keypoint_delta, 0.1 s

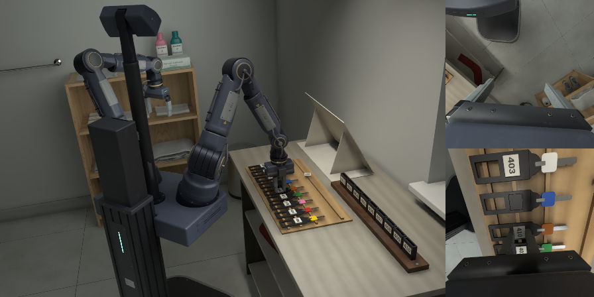R 161 922 1540, 0 100 0, 98 0 20, 23. L -347 684 1899, 0 100 0, -84 0 54, 110. Base. Camera 955, -3 43 90, 100 8 0

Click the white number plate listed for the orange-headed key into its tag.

R500501502522499505478499496 L501499500499500500499500500 B500500500
